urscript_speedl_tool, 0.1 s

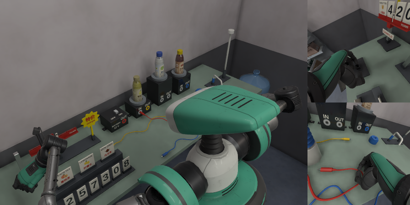R 294 1007 1256, -31 95 -3, -13 -1 99, 0, tips 17 38 106, 19 52 108, 6 45 63, -11 43 57, -22 42 52. L -469 830 641, -20 96 21, 72 0 69, 14, tips 18 -26 106, 17 -68 108, 6 -43 74, -10 -40 66, -21 -39 60. Base. Camera 1012, -1 58 81, 100 1 0

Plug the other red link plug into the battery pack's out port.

speedl(in_tool([0.000, 0.000, 0.000, 0.00, 0.00, 0.00]), a=5) # right
rq_move(224) # right
set_thumb([0.001, -0.040, -0.004]) # right
set_index([0.001, 0.048, -0.004]) # right
set_middle([0.000, 0.015, 0.047]) # right
set_ring([0.010, -0.011, 0.014]) # right
set_little([0.002, 0.005, 0.024]) # right
speedl(in_tool([0.000, 0.000, 0.000, 0.00, 0.00, 0.00]), a=5) # left
rq_move(215) # left
set_thumb([0.000, 0.000, 0.000]) # left
set_index([0.000, 0.000, 0.000]) # left
set_middle([0.000, 0.000, 0.000]) # left
set_ring([0.000, 0.000, 0.000]) # left
set_little([0.000, 0.000, 0.000]) # left
set_base([0.000, 0.000, 0.00])
